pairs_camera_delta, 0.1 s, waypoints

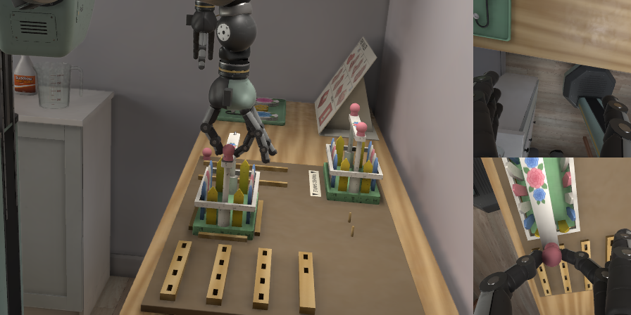R -15 -19 1391, -6 94 32, 98 12 -16, 19, tips 0 -19 145, 23 85 143, 0 17 146, -23 78 145. L -104 -298 2116, -6 94 32, 2 33 -95, 126, tips 0 76 145, 23 -74 147, 0 -74 147, -23 -74 147. Base. Camera 631, 7 -95 -32

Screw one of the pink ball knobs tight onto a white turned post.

R: position x=+0 y=-1 z=+1 rotation rx=-0.8 ry=+14.5 rz=+4.6 grip=-14 thumb thumb_x=+0 thumb_y=+23 thumb_z=-11 index index_x=+0 index_y=+5 index_z=-3 middle middle_x=+0 middle_y=-33 middle_z=-18 ring ring_x=+0 ring_y=+0 ring_z=+0 | L: position x=+0 y=+0 z=+0 rotation rx=-0.2 ry=-0.1 rz=+0.3 | base forward=+0 left=-1 turn_left=+0.0
